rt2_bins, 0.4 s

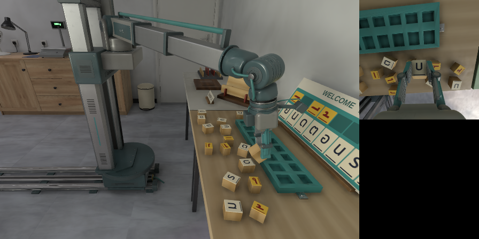R 630 -771 103, 21 -1 -98, -5 -100 0, 33. Base. Camera 372 -1203 421, 3 89 -46, 100 -3 1

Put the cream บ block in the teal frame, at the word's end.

0 148 117 126 124 68 131 255 128 128 128
